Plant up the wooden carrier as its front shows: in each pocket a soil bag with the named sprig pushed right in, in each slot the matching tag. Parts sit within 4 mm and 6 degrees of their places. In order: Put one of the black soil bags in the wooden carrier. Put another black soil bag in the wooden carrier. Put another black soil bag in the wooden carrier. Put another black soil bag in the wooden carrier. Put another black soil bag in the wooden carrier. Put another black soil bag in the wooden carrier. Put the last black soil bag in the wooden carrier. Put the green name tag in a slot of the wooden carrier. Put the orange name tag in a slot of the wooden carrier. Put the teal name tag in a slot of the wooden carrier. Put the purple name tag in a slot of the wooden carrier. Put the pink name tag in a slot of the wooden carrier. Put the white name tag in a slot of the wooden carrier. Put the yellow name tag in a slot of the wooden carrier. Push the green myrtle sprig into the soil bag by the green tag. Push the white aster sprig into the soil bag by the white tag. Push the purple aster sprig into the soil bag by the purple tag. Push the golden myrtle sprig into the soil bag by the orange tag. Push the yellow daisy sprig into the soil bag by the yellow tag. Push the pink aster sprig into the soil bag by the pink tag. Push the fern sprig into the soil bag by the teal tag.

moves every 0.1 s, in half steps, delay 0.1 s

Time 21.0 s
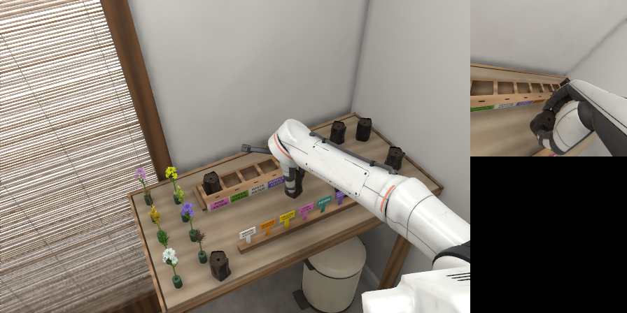C543 R530698433501600501529499596042t521534676i534598678m508596678r486560580l469559573e580618312

R417500507500464502500
R422500513500464502500
R425500522500464502500
R428500530500462504500
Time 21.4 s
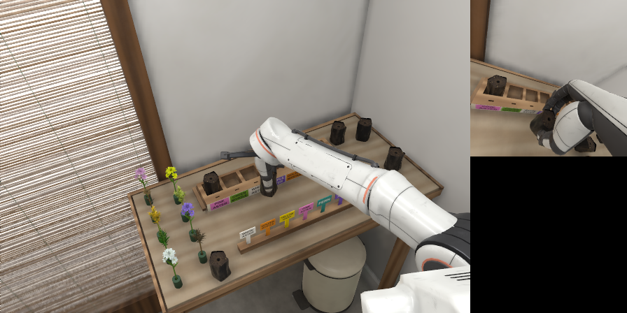C543 R512698435502600500503500600042t521534676i534598678m508596678r486560580l469559572e576618317

R431500538500462504500
R432500549502464504500
R433500555502466504500
R437502555502468504500
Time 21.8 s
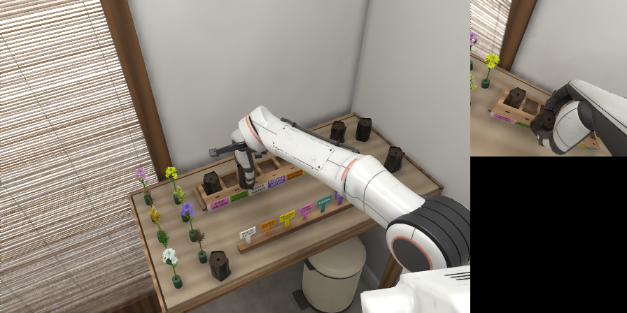C543 R496698444502600500475500597042t522534676i534598678m508596678r486560580l469559572e569620327

R444506552502474504500
R461514538502484504500
R482520520502492504500t500509499m501496499r500501499
R495514507
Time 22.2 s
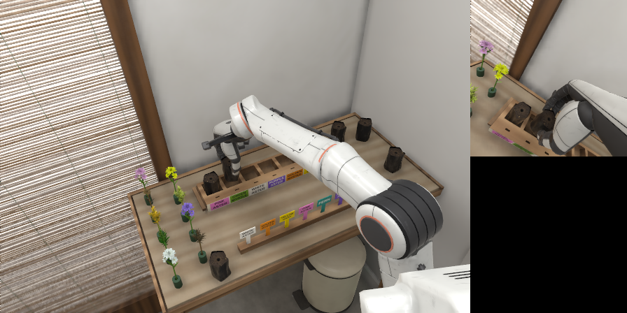C543 R486700453501600500459501591042t521534676i534598678m508596678r486561580l469559572e561624339

R500504502502500502500
hold
hold
R504506498
R504512498
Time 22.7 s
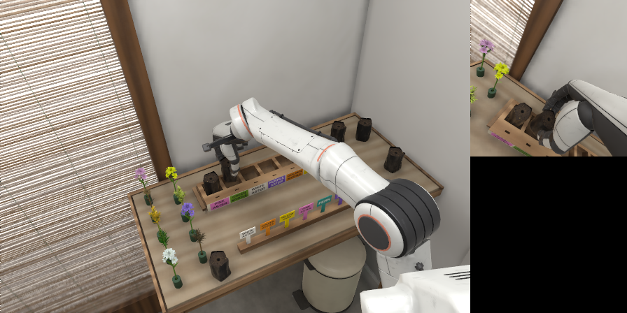C543 R485702454500600500459500591042t521534677i534597678m509596678r486561579l469559572e561625340

R502524498
R502532498
R502534498
R502528498
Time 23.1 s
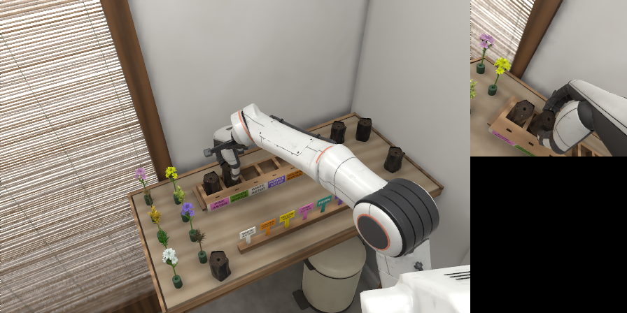C543 R485707454500600500459500591042t521534677i534597678m509596678r486561579l469559572e561625341

R502516498
R502508498
hold
hold
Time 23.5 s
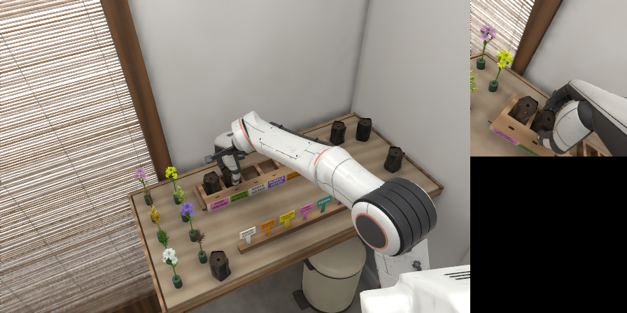C543 R485712454500600501459500591042t521534677i534597678m509596678r486561579l469559572e560625341

R502502498t500505499i499498499m500498499
Rt501500500i500501500m500499500
R502500498t500499500m500501500
Rt500498500i500501500m500502500
Rt500498500i500502500m500503500
Rt500497500i500503500m500503500
Rt500496500i500505500m500507500r500498505l501498504
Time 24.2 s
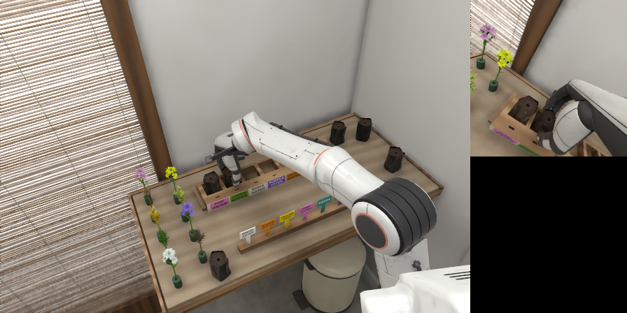C543 R485712454500600500459500591046t521531677i534600678m509598678r486561579l469559572e560625341

Rt500498500
Rr500497509l501498508
Rr500499506
R502484498r500500505l500500504
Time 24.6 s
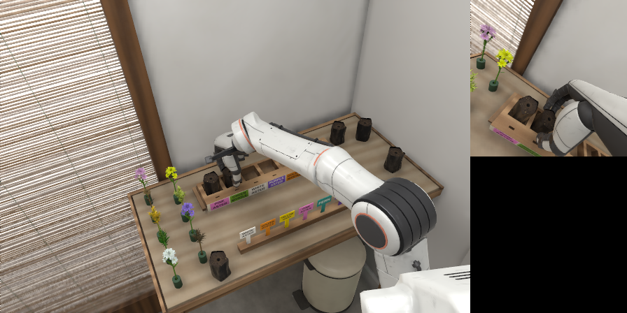C543 R485712454500600500459500591055t521528677i534604678m509605678r486558586l469557578e560625341

R502460498r500500503l500500502
R508436499r500500503l500500502
R519420496r500500503l501500502
R541424491t500495500i500505500m500505500r500499502
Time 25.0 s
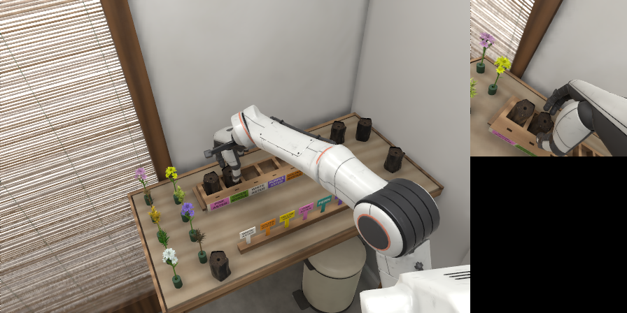C543 R486705454500600501459499591055t521528677i534604678m509605678r486558591l469556582e561625340

R570446486l501499501
R593472482
R601488479
R603496478498500500500
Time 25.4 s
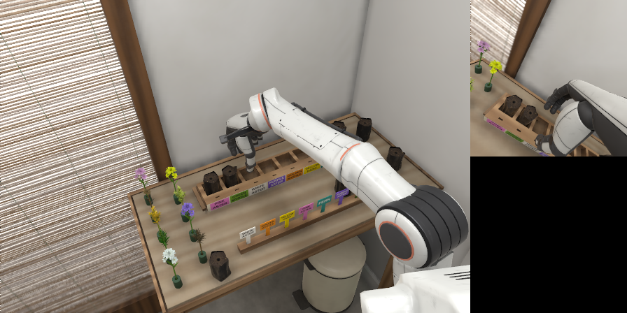C543 R499693451500600501459499591064t521524677i534609678m509610678r486557594l470556584e568621332

R603498478
R601502479
R601504479
R591516482
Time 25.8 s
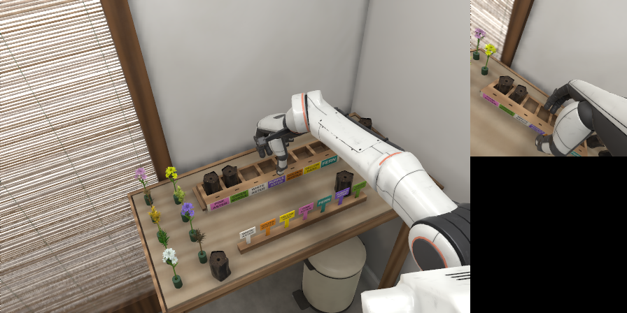C543 R521693447499600501459499591065t521524677i534609678m509610678r486557594l470555584e576619322

R570534486
R545546491
R523544495
R508530497
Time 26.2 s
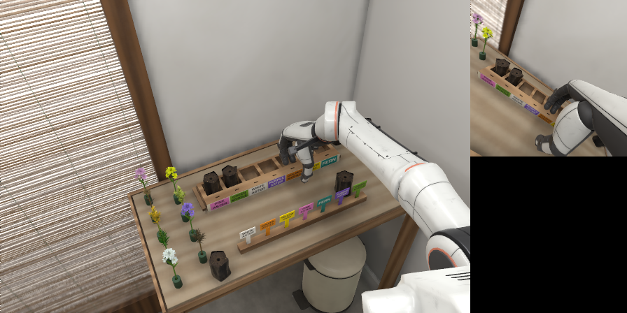C543 R536699444499600501459499591065t521524677i534609678m509610678r486557594l470555584e579618316

R502514498
hold
hold
hold
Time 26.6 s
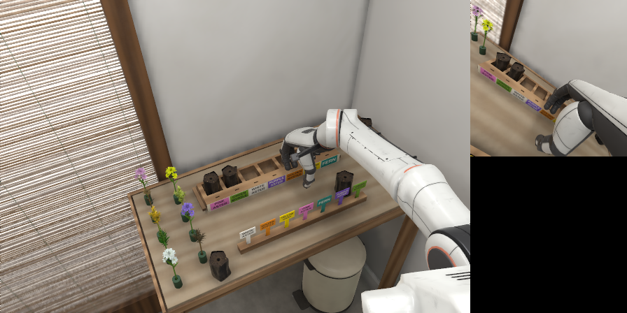C543 R537703443500600500459500591065t521524677i534609678m509610678r486557594l470555584e579618316

R522494501500512500500
R542490501500524500500
R548490501500532500500
R544496501500536500500
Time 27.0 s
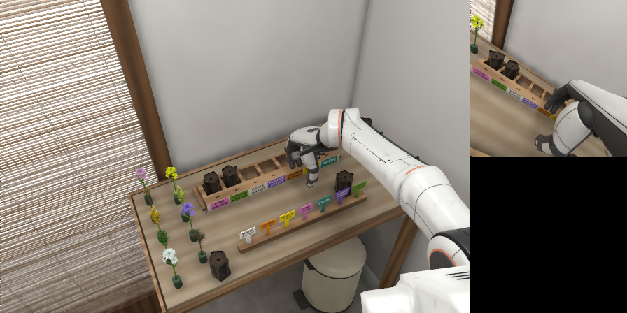C543 R541702444500600500467500594065t521524677i534609678m509610678r486557594l470555584e579618314

R542500501500538498500
R540500501500536498500
R538502500500536498500
R538502500500538498500
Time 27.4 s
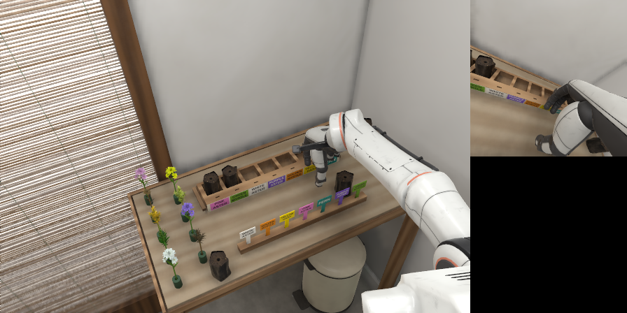C543 R550702444499600500493500600065t521524677i534609678m509610678r486557594l470555584e580618312

R536502500500538498500
R536500500498538498500
R538500500498536498500
R540502501500536496500
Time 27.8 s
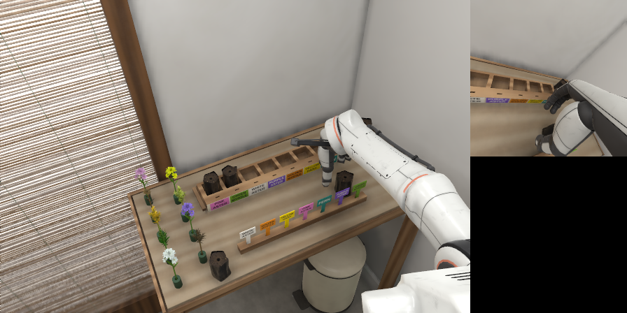C543 R558702444499600500522500598065t521524677i534609678m509610678r486557594l470555584e580618311

R542502501500538496500
R542502501498538498500
R542502501498532498500
R538502500500526498500
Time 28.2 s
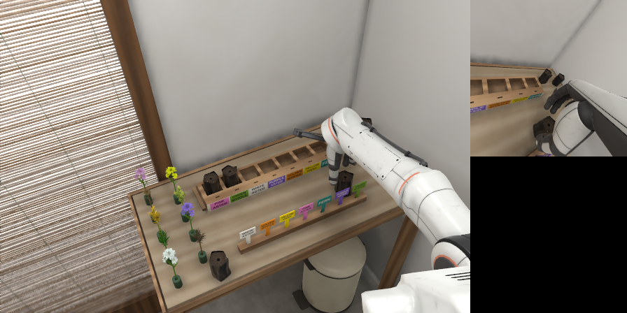C543 R567703444499600500548500588065t521524677i534609678m509610678r486557594l470555584e579618313

R524500501500516498500
hold
hold
hold
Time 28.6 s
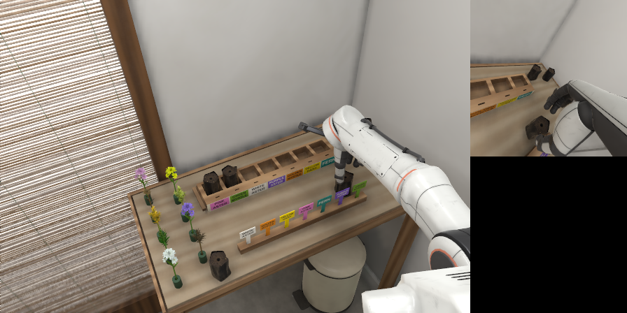C543 R572703445499600500559500581065t521524677i534609678m509610678r486557594l470555584e579618315

R500516496
R502530496
R502538496
R502536498t500503500i500498500m500497500
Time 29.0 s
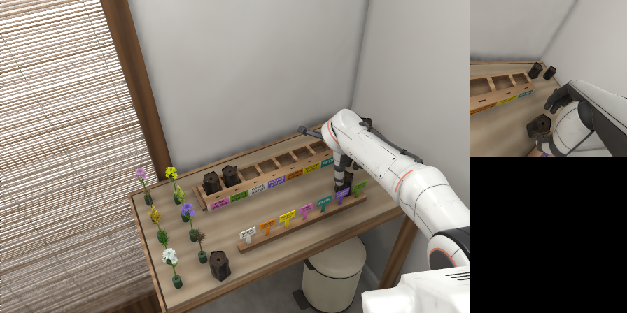C543 R572706444500600500558500581065t521524677i534609678m509610678r486557594l470555584e579618316

R500532498t500504500i500499500m500498500
R500522498t501508499i499497500m500497499r500501497l500500498
R500510498t500501500i499500500m500499500r499500500l500500501
Rt500502500i500498500m500497500r499500500l501500500
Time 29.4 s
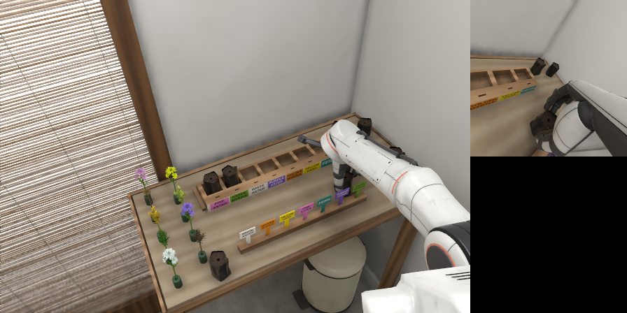C543 R572713444500600500558500581058t521528676i534608678m509608678r486557593l470555584e578618317

Rt500497500m500499500r500500502l500500501
Rt500501500m500498500
Rt500503500i500496500m500495500
hold
Rt500503500i500496500m500495500
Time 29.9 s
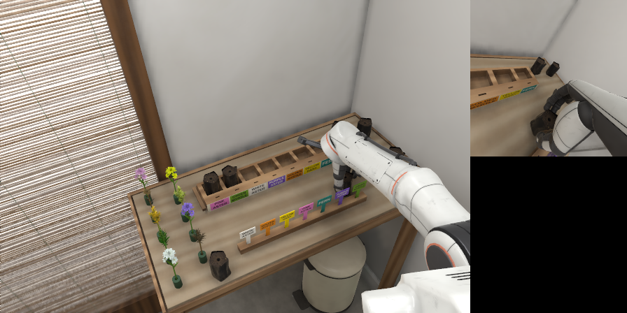C543 R572714444500600500558500581053t522530676i534605678m509604678r486557594l469555584e578618317

Rt500503500i500496500m500495500l501500500
Rt500503500i500496500m500495500
Rt500503500i500496500m500495500
Rt500499500i500496500m500501500
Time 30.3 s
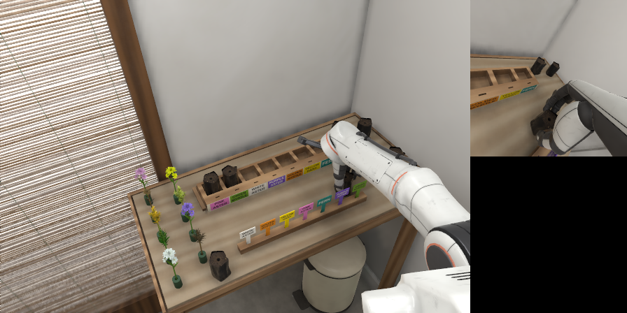C543 R572714444500600500558500581045t522533676i534599678m509597678r486557594l470555584e578618317

Rt500501500i500501500m500499500
Rt500505499i500500499m500497499r500500498l500500499
Rt500510498i500498499m499495498r500500496l500500496
Rt500511498i499496499m499495498r500500496l501501496
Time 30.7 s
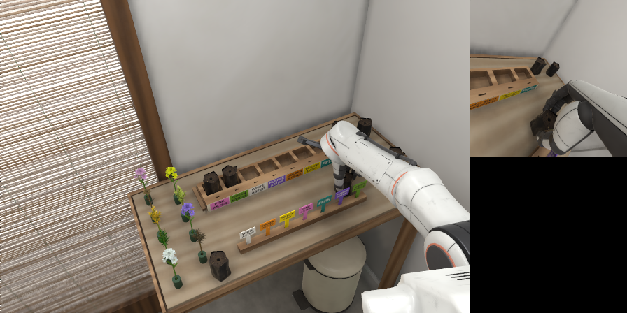C543 R572713444500600500558500581044t522532677i534599678m509597678r486557593l470555584e578618317

Rt500509499r500500496l501501496
Rm500495499r500500496l501501496
Rr500500496
Rr500501496l500501497
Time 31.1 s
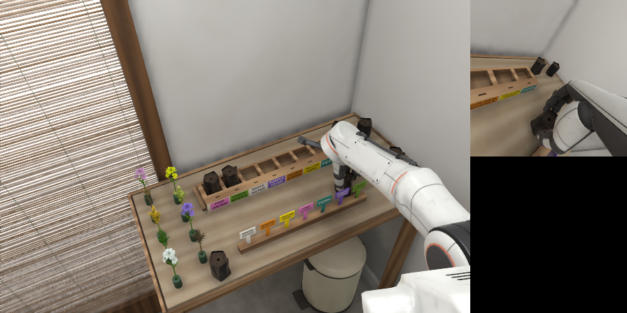C543 R572714444500600500558500581042t522534676i533598677m508596678r486557588l470557579e578618317

Rr500501496l500501497
R500496500
R496478500i500496500r499501497l500501497
R486456502500496500500
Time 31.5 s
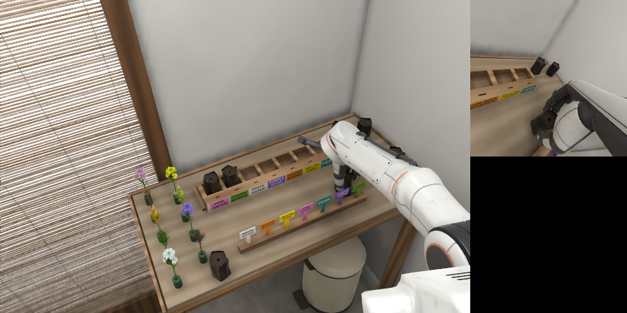C543 R572713444500600500558500581042t522534677i533598677m509596678r486558583l470558575e578618317

R459454509500486500500r499502498l500501498
R430464516500474500500
R415478519498468500500
R415486519500466500500t500509498r500502499
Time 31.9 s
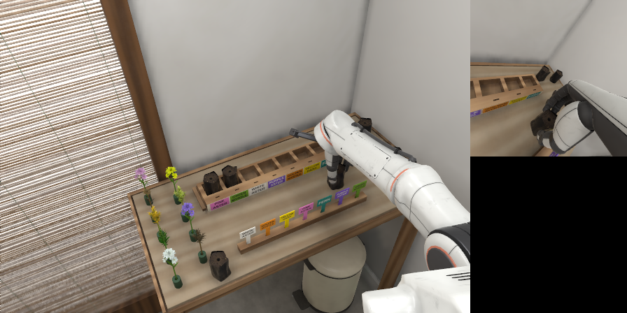C543 R564705446500600500550500587042t522534677i533598678m509596678r486560580l469559572e578618317

R420492517500464502500
R422492515502462502500
R426492516502464502500
R428490516500464504500
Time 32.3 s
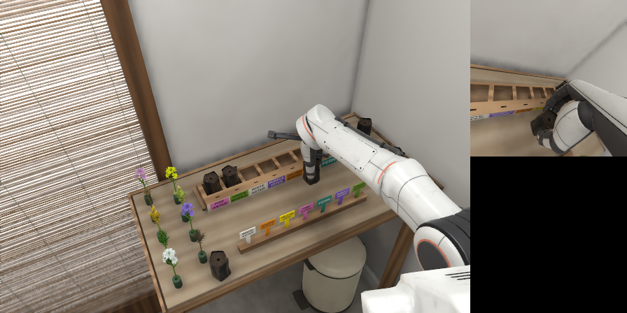C543 R546703450501600499525500597042t522534676i533598678m509596678r486561580l469559572e576619321

R430490516500464504500
R428490516502464504500
R426490516502464502500
R426490516502464502500
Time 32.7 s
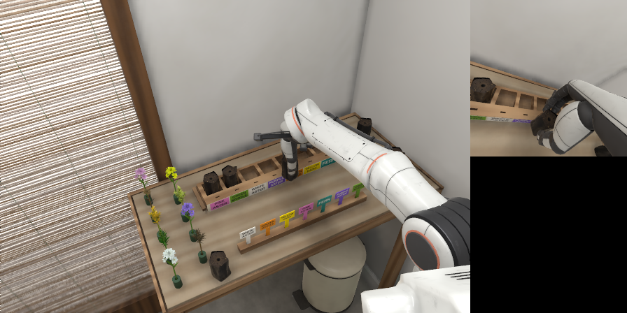C543 R530701454501600499499501600042t522534676i533598678m509596678r486561580l469559572e574619327

R420492517500464504500
R417490519500464504500
R419492519502468504500
R428496516502474504500
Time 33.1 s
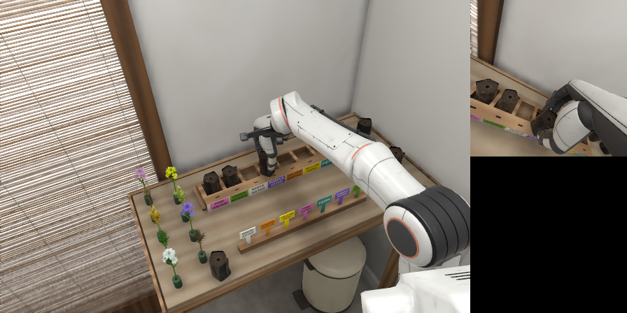C543 R512700458501600499472501596042t522534676i533598678m509596678r486561580l469559572e569622335

R449508510502484502500
R473516505502494502500
R490512501
hold
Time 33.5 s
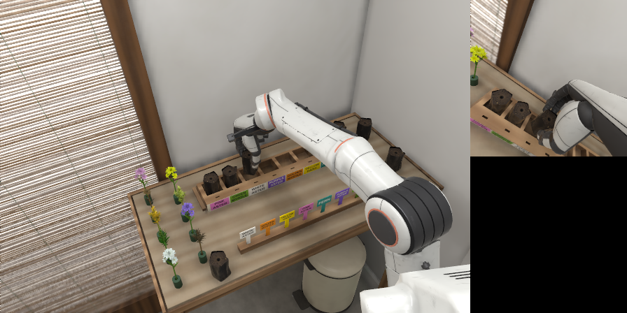C543 R500701461501600500459501591042t522534676i533598678m509596678r486561580l469559572e565624341

R504498500500500502500
R504498498
hold
hold
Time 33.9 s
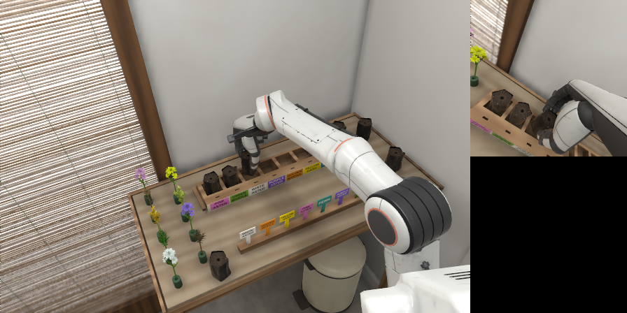C543 R500702461500600500459500591042t522534676i533598678m509596678r486561580l469559572e565624341

hold
R502504500
R504512500
R504524500
R502532498
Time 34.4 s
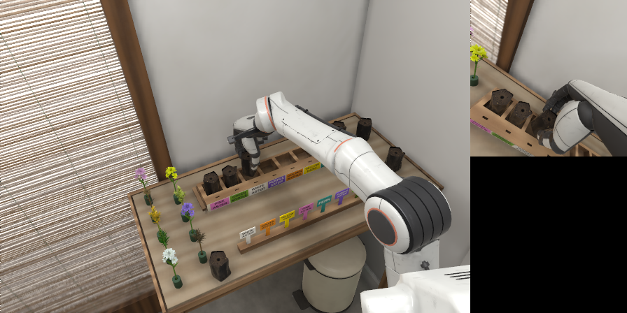C543 R500704461500600500459500591042t522534676i533598678m509596678r486561580l469559572e565624341

R500534498
R502528498
R502516498
R502506498
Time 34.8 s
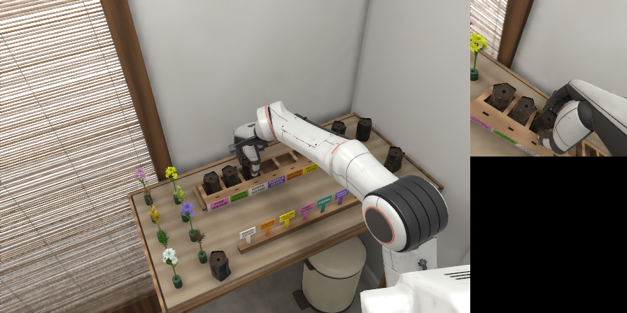C543 R500711461500600499459501591042t522534676i533598678m509596678r486561580l469559572e564625342

R502502498
hold
hold
R502498498
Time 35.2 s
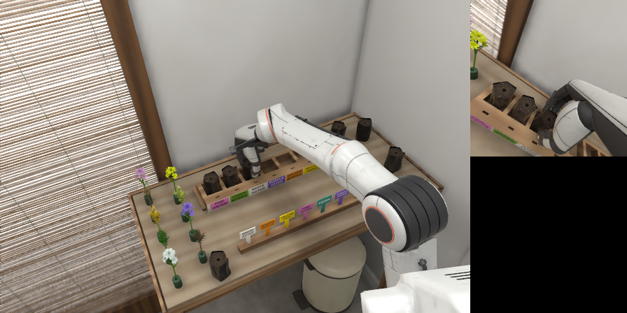C543 R501712461500600500459500591042t521534676i533598678m509596678r486561580l469559572e564625343

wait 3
Rt500505499i500498499m500497499
Rt500501500i500499500m500499500
Rt500499500i500501500m500501500
Rt500499500i500502500m500502500
Rt500498500i500503500m500502500
Rt500498500i500503500m500503500
Rt500496500i500504500m500507500r500498503l501498503
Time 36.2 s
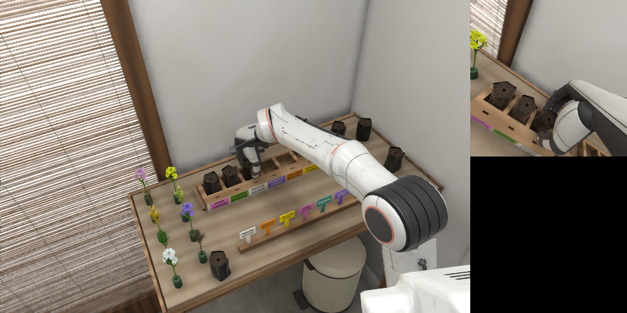C543 R501712461500600500459500591047t521531677i534600678m509598678r486561580l469559572e564625343

Rt500498500r501497505l500498505
Ri500502500r501497509l501496506
Rl500499507
R500488498r499500505l501500505
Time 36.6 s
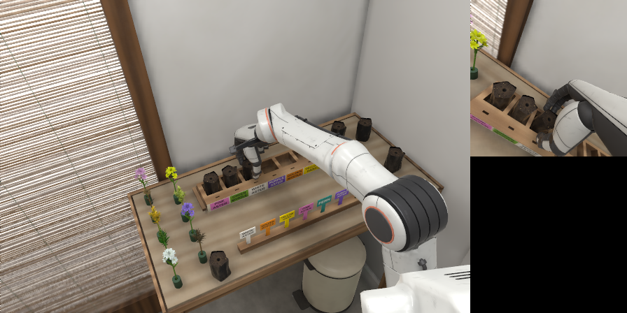C543 R501712461500600500459500591055t521529677i534604678m509605678r487558588l469555578e564625343

R500468498r499500503l500501504
R513454506r499500503
R542462523r500500503l501500502
R570478540t500495500i500505500m500504500r500499502
